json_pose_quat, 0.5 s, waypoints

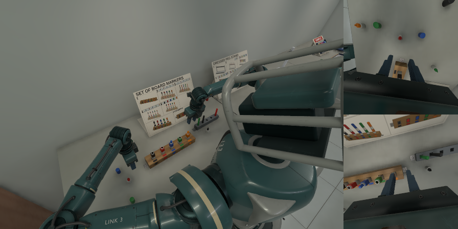R 435 -98 149, 14 0 -99, 2 -100 0, 30. L 380 301 141, -1 0 -100, 100 2 -1, 42. Base. Camera -17 331 811, 59 -38 -71, -54 -84 0
{"right": {"position": [0.435, -0.098, 0.149], "rotation": [0.000, -0.998, -0.010, -0.069], "gripper": 0.030}, "left": {"position": [0.380, 0.301, 0.141], "rotation": [0.003, -0.701, -0.713, 0.003], "gripper": 0.042}, "base": [0.000, 0.000, 0.000]}

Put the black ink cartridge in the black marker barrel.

{"right": {"position": [0.459, -0.224, 0.133], "rotation": [0.000, -0.992, -0.013, -0.123]}, "left": {"rotation": [0.004, -0.701, -0.713, 0.002]}}
